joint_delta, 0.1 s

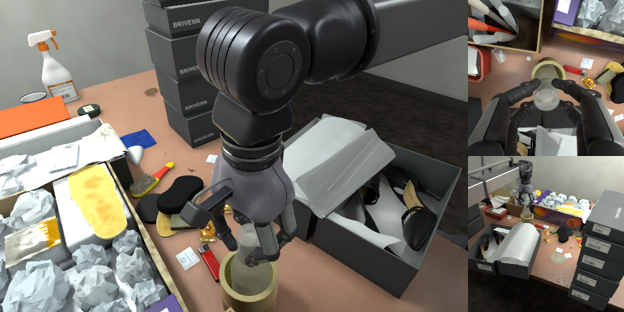R joints -85 231 234 0 -90 75, 134 942 173, 0 1 -100, 98 17 0, 16, tips 19 -15 146, 18 17 146, -18 17 145, -18 -15 145. Torso joints 837. Camera -38 1087 494, 64 -46 -61, -61 -79 -4

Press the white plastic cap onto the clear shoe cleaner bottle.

R500500500500499500485t499510497i500485495m500487496r500513496
